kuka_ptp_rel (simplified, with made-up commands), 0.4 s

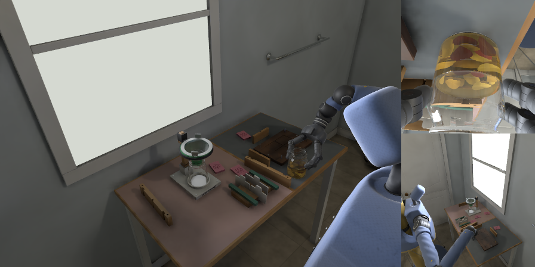R joints 131 83 -126 129 -57 39 -39, 515 -312 76, -7 70 -71, -99 -11 -1, 77, tips 0 -52 177, 15 47 178, -15 47 178. Torso joints 462. Base. Camera -103 580 880, 72 -44 -53, -56 -83 -7

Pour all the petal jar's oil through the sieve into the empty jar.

PTP_REL {A1 0.36, A2 0.00, A3 0.52, A4 0.04, A5 -0.40, A6 0.47, A7 0.41}
GRIP(61.6)
SET_thumb({thumb_x 0.0, thumb_y 2.8, thumb_z -0.1})
SET_index({index_x 0.0, index_y -1.6, index_z -0.1})
SET_middle({middle_x 0.0, middle_y -1.7, middle_z 0.0})
